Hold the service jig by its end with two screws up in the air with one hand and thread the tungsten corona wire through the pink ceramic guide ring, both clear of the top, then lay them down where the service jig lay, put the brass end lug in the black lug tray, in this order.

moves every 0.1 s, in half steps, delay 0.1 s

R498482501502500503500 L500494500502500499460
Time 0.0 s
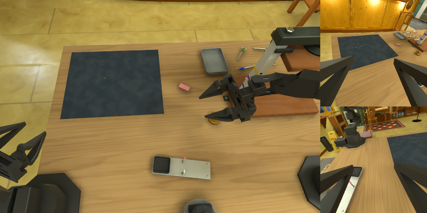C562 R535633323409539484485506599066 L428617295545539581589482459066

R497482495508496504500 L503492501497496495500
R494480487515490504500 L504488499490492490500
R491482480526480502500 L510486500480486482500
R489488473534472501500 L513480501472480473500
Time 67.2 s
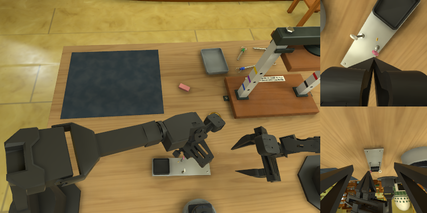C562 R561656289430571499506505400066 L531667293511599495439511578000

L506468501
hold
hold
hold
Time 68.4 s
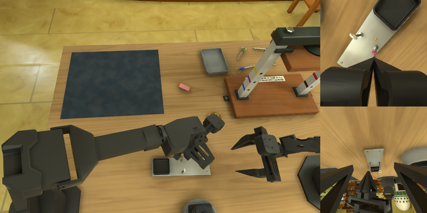C562 R562656289430571499506505400066 L530667293510599499436508576000

L506470501502500496500
L503472501
L503472501501500497500
L506472501501500494524
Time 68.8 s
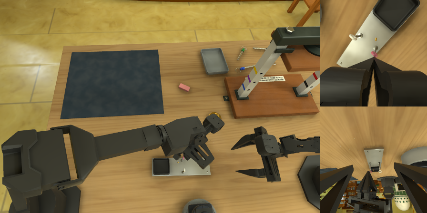C562 R562656289430571499506505400066 L530667293509600499436507576000

hold
hold
hold
hold
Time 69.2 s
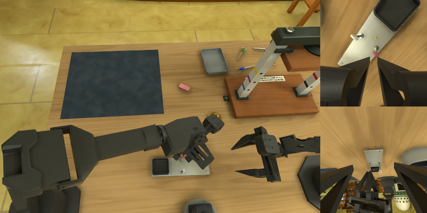C562 R562656289430571499506505400066 L530667293509600498436507576021

hold
L507476503501500494500
L502488496497500499500
L495502489493498505500
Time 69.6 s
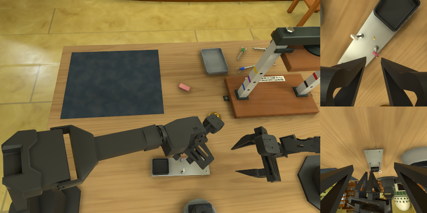C562 R562656289430571499506505400066 L530667293509600498436507576024

L487508485491498508500
L483510482489498512500
L482504481489498512500
L483498482490498510500
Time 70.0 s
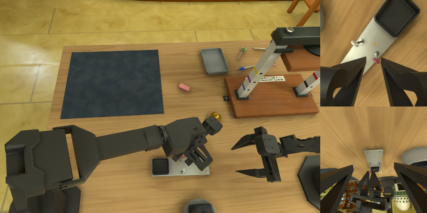C562 R562656289430571499506505400066 L527669291503600493435507576024

L492492488493498505500
L498492494
hold
L502492499499500498476
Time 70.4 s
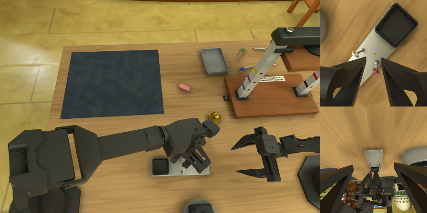C562 R562656289430571499506505400066 L525669289499599490434507575024

hold
hold
L503492501
hold
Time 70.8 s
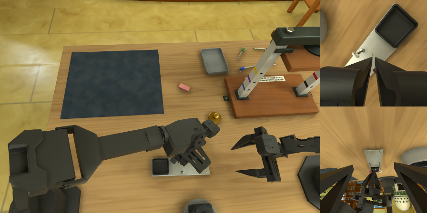C562 R562656289430572499506505400066 L525669289499599489434508575000

hold
hold
hold
hold
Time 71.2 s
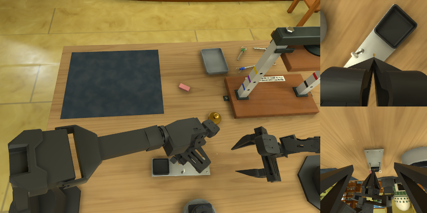C562 R562656289430572499506505400066 L525669289499599489434508575000

hold
hold
hold
hold
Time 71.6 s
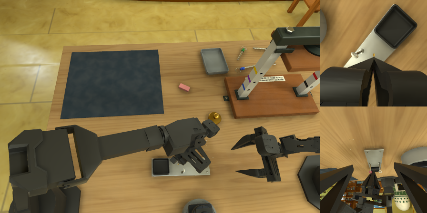C562 R562657289430572499506505400066 L525669289499599489434508575000

hold
L502480503503500493500
L499470506505500489500
L495466506504502485500
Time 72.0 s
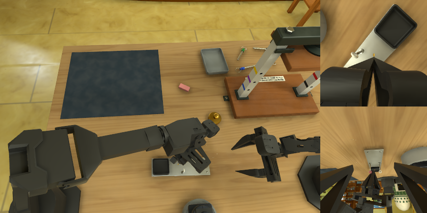C562 R562657289430572499506505400066 L525670288499599489434507575000

L495458506506502481500
L492458506507502478500
L489460502507502478500
L486460500507504478500
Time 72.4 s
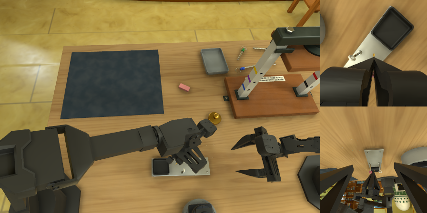C562 R562657289430572499506505400066 L523668289505600491436510576000

L483462500507504476500
L481464501507504476500
L481466504507504476500
L481468504507504476500
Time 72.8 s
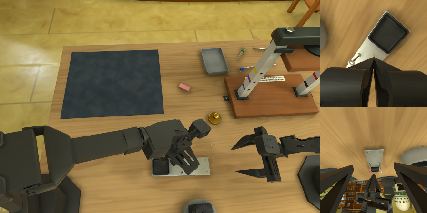C562 R562657289430572499506505400066 L519666288514599494439513578000

L481472504507504476500
L481474504507504476500
L481476504509504477500
L481476504509502477500
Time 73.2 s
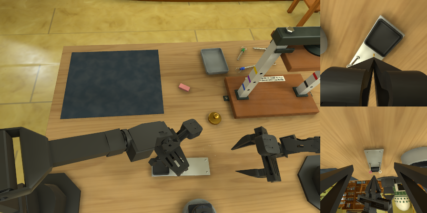C562 R562657289430572499506505400066 L515665288523597497443516581000

L479476502509502477500
L481480501507504476500
L479482502506504477500
L482486502506504477500
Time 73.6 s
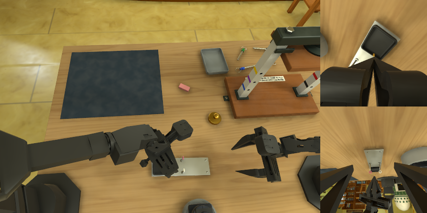C562 R562657289430572499506504400066 L511665288533595499448519583000

L483492504507502478500
L486502505506502481500
L488514503
L493514505502500489500
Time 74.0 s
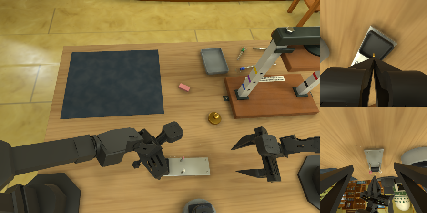C562 R562657289430572499506504400066 L508667288540591501452521585000

L499510506
L503506505
L503506505501498494500
hold
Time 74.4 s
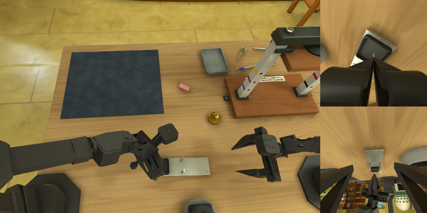C562 R562657289430572499506504400066 L507669288544590501453522585000

L502500503
hold
hold
hold
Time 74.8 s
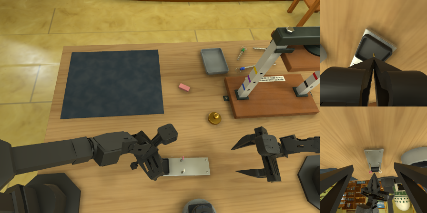C562 R562657289430572499506504400066 L507670288545589501453522585000

L499500503
L498500504
L495504506
L493506505
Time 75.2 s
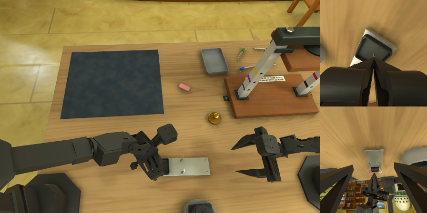C562 R562657289430572499506504400066 L507670289545589501453522585000

L493508505502498499500
L495508503
hold
L498502501
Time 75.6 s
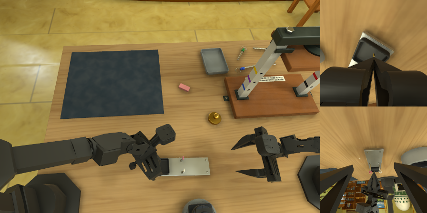C562 R562657289430572499506504400066 L506672289545589502453522585000

hold
L499500503500500500518
hold
hold
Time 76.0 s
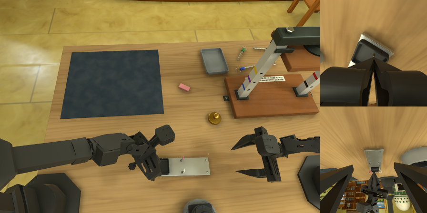C562 R562657289430572499506504400066 L506672289544590502452522585000

hold
hold
hold
hold
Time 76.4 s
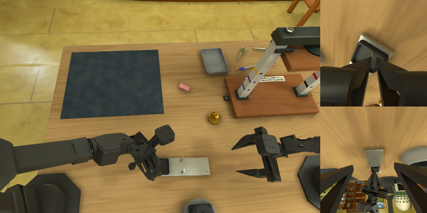C562 R562657289430572499506504400066 L505672289544590502452522585017

hold
hold
hold
hold
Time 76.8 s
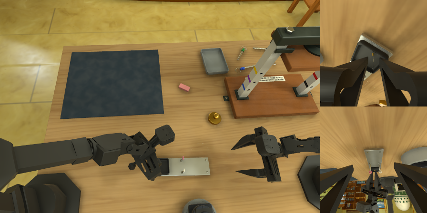C562 R562657289430572499506504400066 L505672289544590502452522585018

L499486503
L498474504
L495454506
L491432511
